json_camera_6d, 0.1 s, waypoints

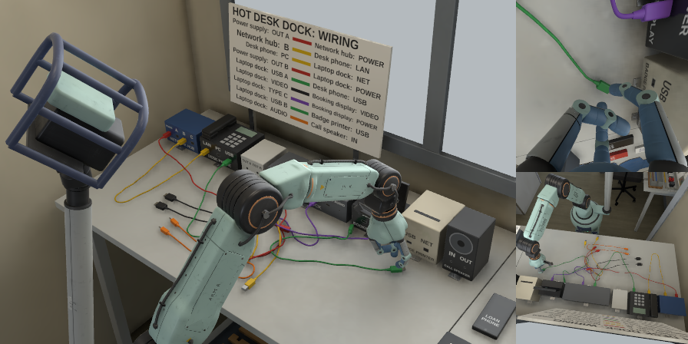R 328 212 1626, 23 78 58, 96 -27 -2, 31, tips 0 28 102, 18 11 147, -19 10 146. Base. Camera 1179, -7 -81 -58
{"arm": {"position": [0.328, 0.212, 1.626], "rotation": [-0.147, -0.564, 0.812, 0.961, -0.275, -0.017], "gripper": 0.031, "thumb": [0.000, 0.028, 0.102], "index": [0.018, 0.011, 0.147], "middle": [-0.019, 0.010, 0.146]}, "base": [0.000, 0.000, 0.000]}

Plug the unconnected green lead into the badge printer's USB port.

{"arm": {"position": [0.334, 0.211, 1.627], "rotation": [-0.076, -0.576, 0.814, 0.981, -0.189, -0.042], "gripper": 0.032, "thumb": [0.000, 0.028, 0.102], "index": [0.019, 0.012, 0.146], "middle": [-0.019, 0.010, 0.146]}, "base": [0.000, 0.000, 0.000]}
